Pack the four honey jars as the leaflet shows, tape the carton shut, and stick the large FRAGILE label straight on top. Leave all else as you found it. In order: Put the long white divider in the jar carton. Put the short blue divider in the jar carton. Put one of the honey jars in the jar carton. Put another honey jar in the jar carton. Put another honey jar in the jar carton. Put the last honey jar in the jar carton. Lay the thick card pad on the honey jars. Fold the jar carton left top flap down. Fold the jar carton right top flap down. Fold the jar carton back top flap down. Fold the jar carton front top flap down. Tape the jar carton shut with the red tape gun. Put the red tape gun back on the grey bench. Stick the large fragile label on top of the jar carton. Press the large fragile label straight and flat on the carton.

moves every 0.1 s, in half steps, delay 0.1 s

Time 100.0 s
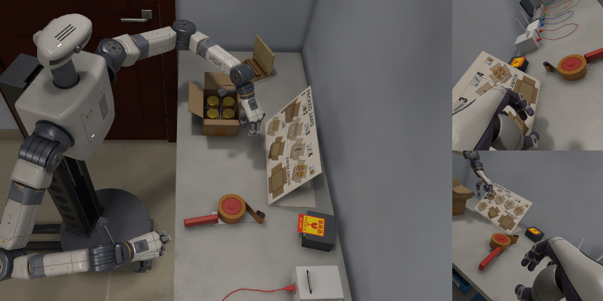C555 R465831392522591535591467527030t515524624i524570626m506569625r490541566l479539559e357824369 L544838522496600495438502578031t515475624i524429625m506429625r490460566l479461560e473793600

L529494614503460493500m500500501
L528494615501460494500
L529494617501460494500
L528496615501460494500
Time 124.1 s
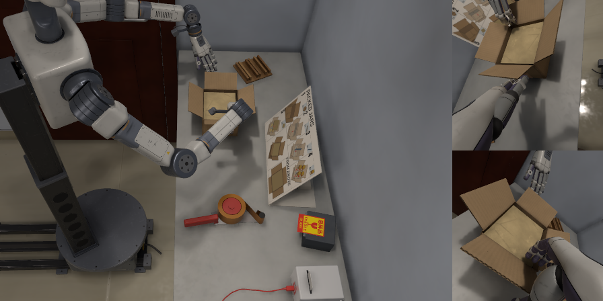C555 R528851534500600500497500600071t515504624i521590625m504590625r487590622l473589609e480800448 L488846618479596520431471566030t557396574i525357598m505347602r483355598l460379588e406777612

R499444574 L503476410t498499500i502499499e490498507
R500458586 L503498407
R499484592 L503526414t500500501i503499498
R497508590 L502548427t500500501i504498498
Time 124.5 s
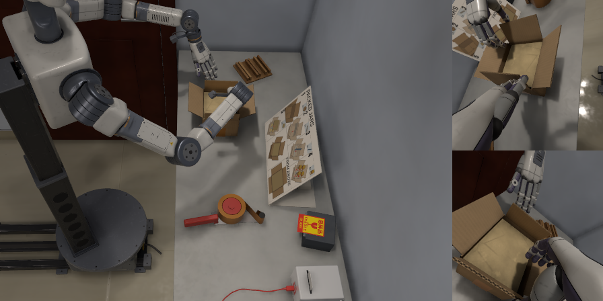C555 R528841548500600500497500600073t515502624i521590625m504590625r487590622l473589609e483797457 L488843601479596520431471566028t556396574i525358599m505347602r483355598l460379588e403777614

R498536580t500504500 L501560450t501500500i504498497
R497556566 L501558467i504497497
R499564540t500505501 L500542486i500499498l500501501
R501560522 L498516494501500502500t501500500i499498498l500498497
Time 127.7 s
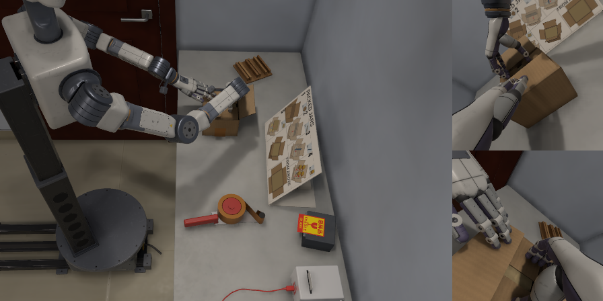C555 R527855565501600500497500600069t515505624i521589625m504589625r487590622l473589609e480794479 L486863570512599500401512497031t555396574i527357597m504344598r482355597l460379588e380805602

Lm500502502
Lm500503503
hold
R502498496
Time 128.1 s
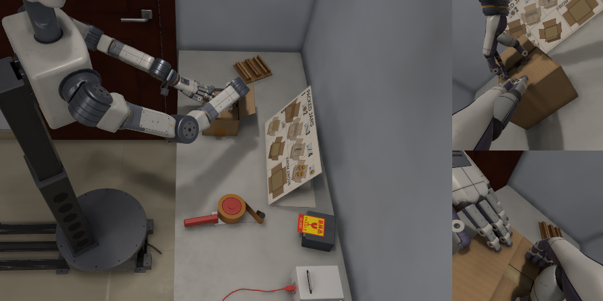C555 R527855565501600500497500600069t515505624i521589625m504589625r487590622l473589609e480794479 L486863570512599500401512497031t555396574i527356596m504344598r482355597l460379588e381805601

R504474495 Li500501501
R509458491501508502500t500499500 Lm500503504r500501501
R516454488503522505500m500501500
R521462485505534507500m500498500 Lm500504505
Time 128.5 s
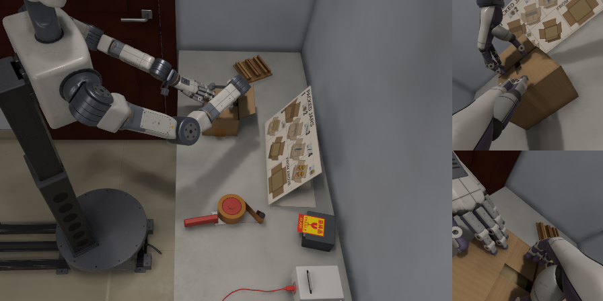C555 R528850564500600501500499600070t515505625i521589625m504591626r487590622l473589609e481794477 L486864570512599500401512498031t555396574i527357597m505344599r483355597l460379588e381805601

R526466484506540508500 Li499501501m500505506l500501501
R526470484506540508500 Lm500505506l500498497
R526474484504540509500 Li499501501m500506507
R526476484503540508500 Li500501502r499501501
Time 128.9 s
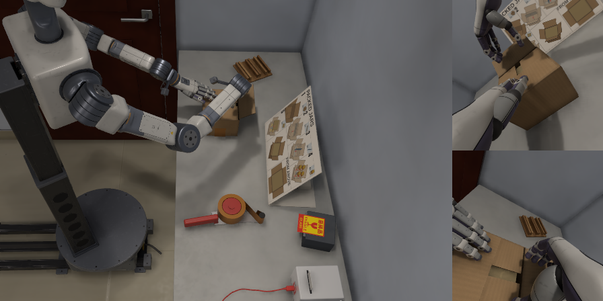C555 R532843561495600505526497597070t515505625i521589625m504590626r487590622l473589609e482796471 L486863570513599500401513498030t555396574i527357597m504345600r483355597l461380589e381805601

R527480483505542507500 Li500500501m500506507
R527484483506542508500
R527488483506542508500 Lm500506507r500499500
R529492482506540508500 Li500501501
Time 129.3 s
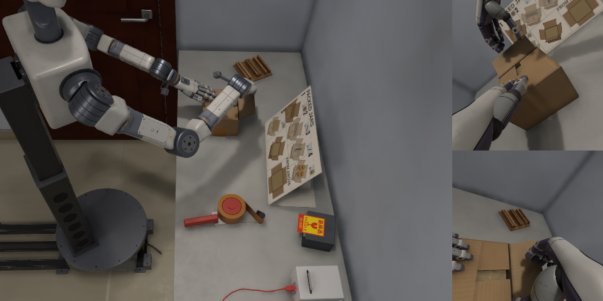C555 R537839558492599510552496585070t515505625i521589625m504590626r487590622l473589609e481797467 L486863570513599500401513498030t555396574i527357598m504345601r482356598l461379588e381805601

R529498482505540507500
R529506482505540507500
R530510484505540507500 Li500499499
R529516482504540509500
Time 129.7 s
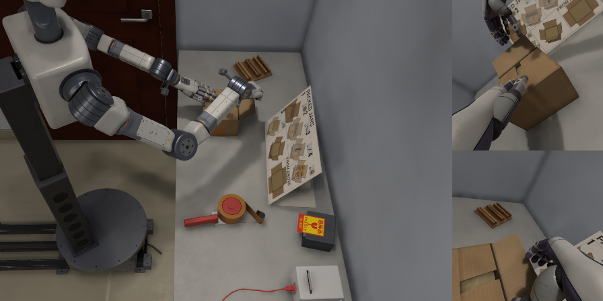C555 R543839555490598516573496568070t515505625i521589625m504590626r487590622l473589609e480799466 L486863570513599500401513498030t555396574i527357598m504346601r482355598l461379588e381805601

R529520482504542509500
R525526483505540507500
R518528485505538507500 Li500500499
R507536485503528505500
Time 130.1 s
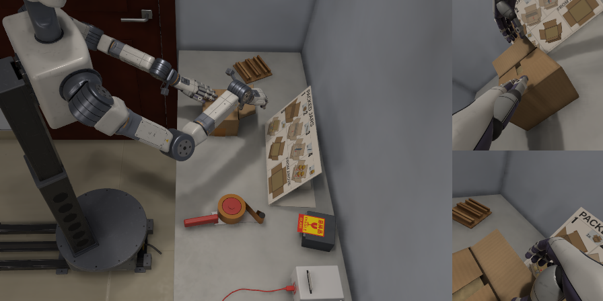C555 R548843551490597523590499543070t515505625i521589625m504590626r487590622l473589609e477802467 L486863570513599500401513498030t555396574i527356597m505345601r482355598l461379588e381805601

R490544493 Li500500499m499507507
R468528496e481520484
R450480499500500500500e483520473
R434450497e480522465 Li500500501m500508508l500501501
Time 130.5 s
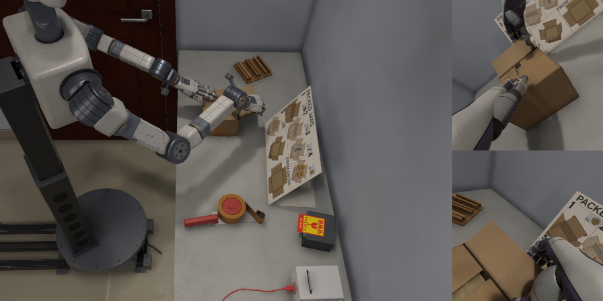C555 R543847550491597524593500537070t515505625i521590625m504590626r487590622l473589609e473806464 L486863570513599500401513498030t555396574i527357596m504346601r482355598l461379588e381805601

R418448499 Ll499498497
R408472499 Lm500508508
R404496499i500497501
R413526498 L494508502m500508508
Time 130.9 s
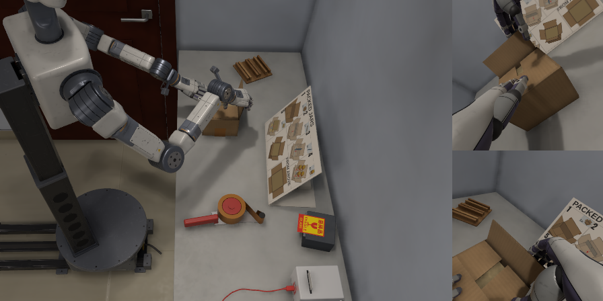C555 R529840549491597524593499536071t515505625i521592625m504590626r487590622l473589609e469809460 L487863570513599500401513498030t555396574i527356597m504346601r482355598l461380589e381805601

R431554500i500495501 Lm500508509
R454566501 L494504502m500509509
R476564500i499495500 L494500502
R490550500 L504498502501500502500m500508508
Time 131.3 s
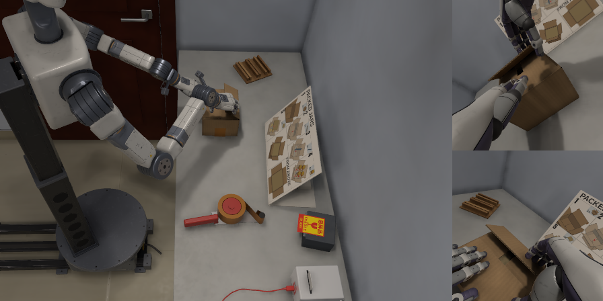C555 R517848549492597525593499537070t515504625i521588626m504590625r487590622l473590609e460815456 L486863570513599500401513498029t555396574i527357597m504347602r482355598l460379588e381805601

Ri500501500m500499500 L521502502501500494500m500507507
L541508503500500486500m500505505
R503510500m500499500 L558518503499500478500m500502502
L563528502500500476500
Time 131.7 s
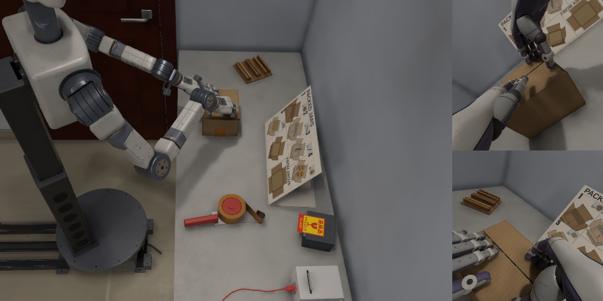C555 R516852549492597524593499537069t515504625i521588626m504590625r488590621l473590609e458816456 L492863570520598501402520498027t555396574i527357597m504353608r482355598l460379588e382806600

L560532502501500477500m500499500
L540538501500500483500m500499500
Rm500501500 L520544501e512512469
L504542499m500502502e508506480
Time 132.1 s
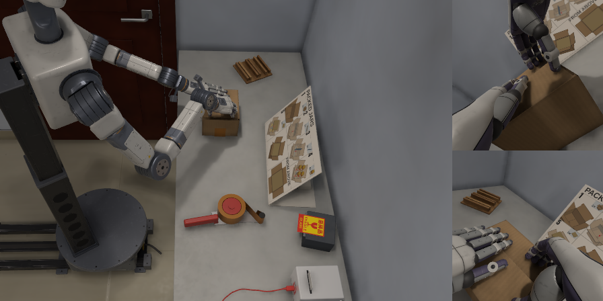C555 R516852549491597524593499537069t515504624i521589626m504589625r488590621l473590609e458816456 L503868570534594501406534498029t555396574i527357597m504348604r482355598l460379587e386810592

Li500501500m500502502l500498497e507502493
L498524501i500501501m500502502r501502502
Lm500504504l500499497
Lm500505506r501503502l500499497
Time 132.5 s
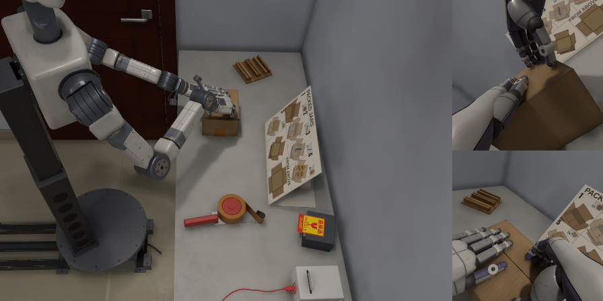C555 R516852549491597524593499537070t515504624i521589626m504590625r488591621l473590609e458816456 L503870570537593501407537498032t555396574i527354594m504344599r482353595l460378586e386812588

R504504499t500505500i500496500m500494500r500494500l500496500 Li500503503m500507507l500499497
R503484498t500512500i500490500m500488500r500488500l500490500 Lm500507508r500503503l500499497
R503466490501502502500t500511500i500490500 Li500504504r500504505l500499497
R500464468504514499500t500503500i500500499m500499500r500495500l500498499 Lr500505506l500499496
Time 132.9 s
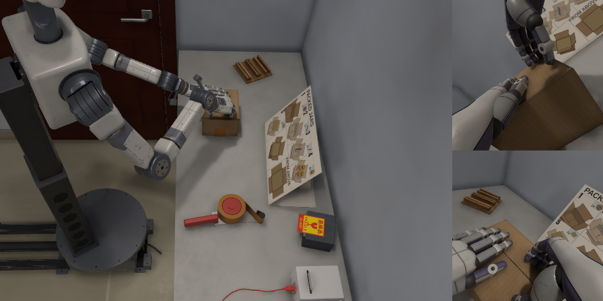C555 R516850549491597524593500537056t515511625i521582626m504582625r488582621l473582611e458816456 L503870570538593501407538498032t555396574i527355594m504344599r482354595l460377586e386812588

R494484443508526497500t500508499i500497499m500498499r500498500l499500499 Lm501507508r500503503l500498495
R487504423509534496500t500499500i500498500m500499500e445520439 Lt499499500m501508509r500503504l500499495
R485512413511536495500t500504500i500494500m500496500l500499500 Li501504504m501508509l500501498
R485514410511538495500t500499500i500499500m500499500 Li501504505m501509510r501503504l500501503
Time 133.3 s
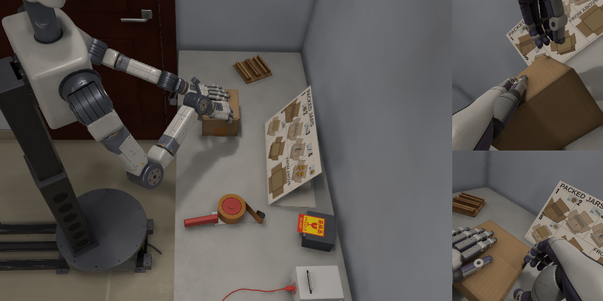C555 R514847538498595530598496520047t515516624i521578625m504579625r488579621l472580609e452818448 L503870570538593501407538498031t555396574i527355595m504345600r482354595l460376581e386812588

R485518410511538495500 Lt500501501r501504505
R485518410510538493500i500501500 Lt501501501m501509510
R484518408510538493500 Lt500501501i500504505m501509510
R484516411511538495500e417500458 Lr500504504l500501502
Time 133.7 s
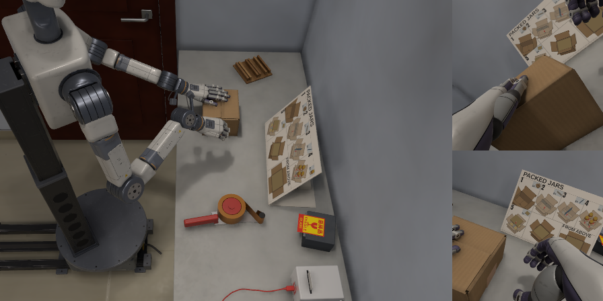C555 R511850520511593536599491494046t515516624i521578625m504578625r488579621l473580609e437821437 L503870570538592501408538498030t556396574i527356596m504346601r483355597l460376583e386812588

R483518409511540495500e417498463 Li500504505m500509510r500504504
R485518413511538495500 Lm500509509l500502503
R485518413511538495500 Lt499500501m501508508l500502502
R487518412511538495500 Li500503504m501508508l500502502
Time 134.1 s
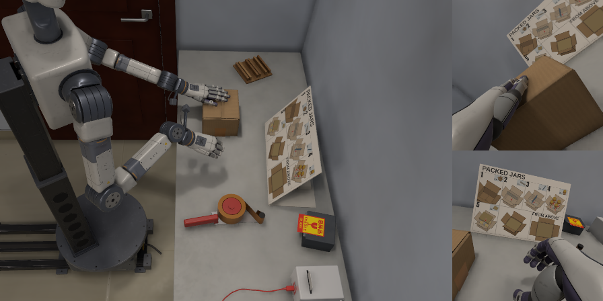C555 R507853500526588539593489465046t515516624i521578625m504578625r488579621l473580609e416821428 L503870570538592501408538498030t555396575i527356597m504346602r482355597l460377585e386812588

R484518411511538495500e431484475 Li500503503m501509509l500502502
R484518411511540495500e445478468 Li500504504
R484516411510540493500e448478471 Lt501500500i500507507
R487518412510538493500e456478472 Li500503503
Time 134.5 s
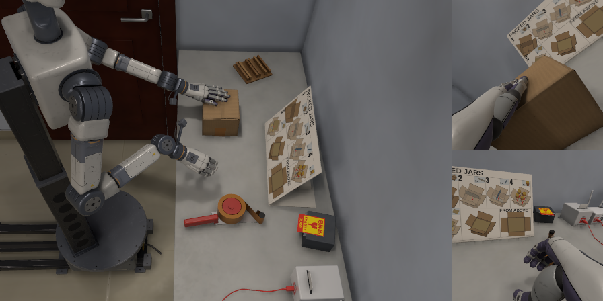C555 R505855485537585538582489444046t515516624i521578625m504578625r488579621l473580609e406818424 L503869570538592501408538498029t555396575i527357598m504347602r482356598l460377585e386812588

R484518411511538495500e455480475 Li500503502
R485516413511538495500e462480478 Li500502501
R485516413511540495500e468480476 Lt501500499i500502501r501502503
R485516413511540495500e468480483 Li500502500
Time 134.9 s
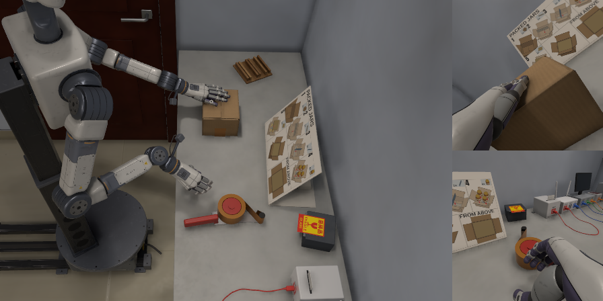C555 R501858465552579532562491422046t515516624i521578625m504578625r488579621l473580609e396813418 L503869570539592501408539498029t556396575i527357598m504347602r482356598l460378586e386812588

R485518413511538495500e475480481 Lt499500500
R486518414511538495500e479482481 Lm501508508r501502502
R486518414511538495500e479486488 Li500503502r501503503l500500501
R488518418511540495500e480490497 Li501500499
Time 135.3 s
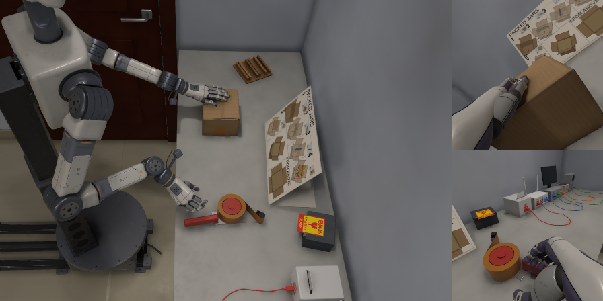C555 R499861449561575525543495410046t515516624i521578625m504578625r488579621l473580609e393810415 L503870570538592501408538498030t555396575i527357596m504346601r483355597l460377585e386812588

R494522426511536495500e488496504 Lt499499500r500503503l500501501
R513532449507526495500e509508509 Li501499499l500502502
R529542472503514498500e525518514 Lt500499500i500503504m501509510
R529532492 Ll500501501
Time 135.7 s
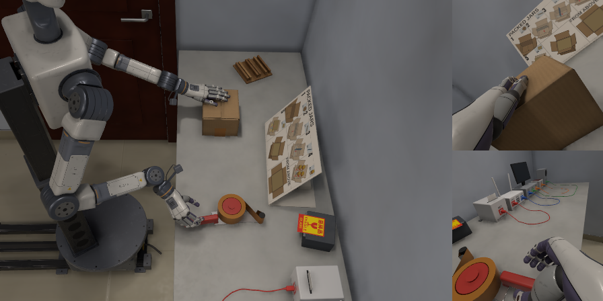C555 R498865436568572516523500403046t515516624i521578625m504578625r488579621l473580609e390809415 L503870570538593501408538498030t555396574i527356594m504346601r482355597l460377585e386812588

R514516500 Lt501500500i499503504m501510511
Lt499500500i500500501
Lm501509510
Lt497499500i499501502m501510510
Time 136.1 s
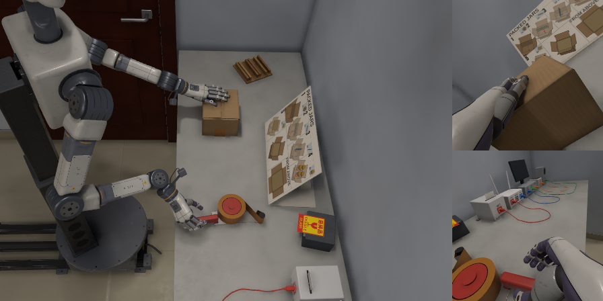C555 R501868435568572515522500402046t515516624i521578625m504578625r488579621l473580609e393811416 L503870570538592501408538498030t556396574i527356595m504346601r482355597l460377585e386812588

Lt499500500i499502503r501503504
Li499504505m501511510
R507502503 Lt503501500m501510510r501504504l500502502
Lt501500500m501510510r500503504
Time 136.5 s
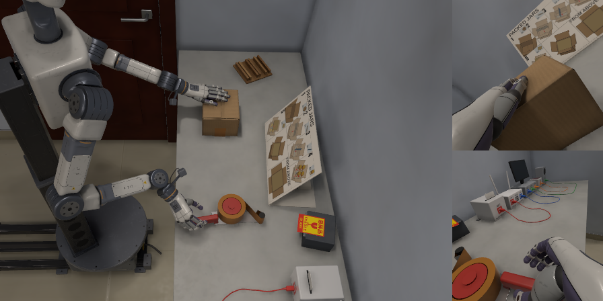C555 R501868436568572515522500402046t515516624i521578625m504578625r488579621l473580609e393811416 L503870570538592501408538498030t555396574i527356597m504346601r482355598l460377585e386812588

Lm501510510
Lt499500500
Lr501504503l501502502
Lr501507507
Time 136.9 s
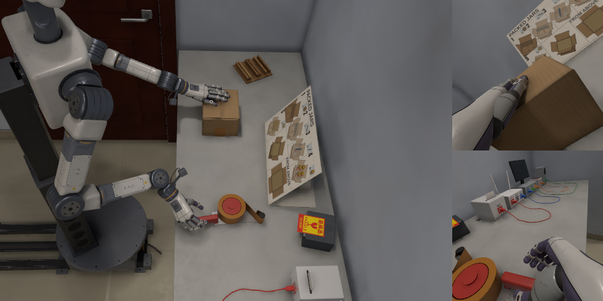C555 R501868436568572515522500402046t515516624i521578625m504578625r488579621l473580609e394811417 L503870570538592501408538498029t555396574i527357597m504346601r482355598l460377585e386812588

R510510503 Lr501505505
R521520505 Lr501503503l501502502
R529530506 Lr501502502l501502503
R532532507 L496522501
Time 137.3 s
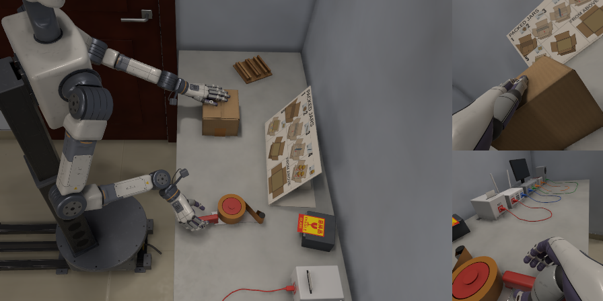C555 R503871436568572515522500402046t515516624i521578625m504578625r488579621l473580609e395812417 L503870570538592501408538498029t555396574i527357597m504347602r482356598l460378585e386812588

R530532508 Lm502510510
R527528508 Ll500501501
R525526507e529512509
R525526507 Lr500502502
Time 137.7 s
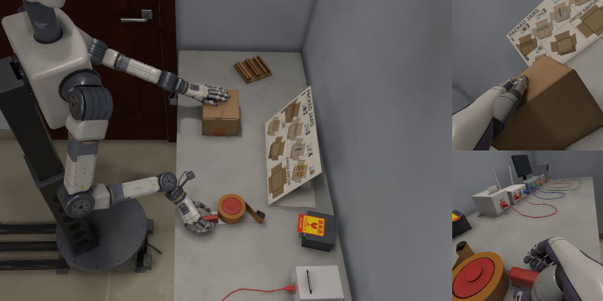C555 R509876437568572515522500402046t515516624i521578625m504578625r488579621l473580609e400815421 L503870570538592501408538498029t555396574i527357597m504347602r483355598l460378586e386812588

R522522507
Li499502503
R506504501 Ll500501501
Lm501510511
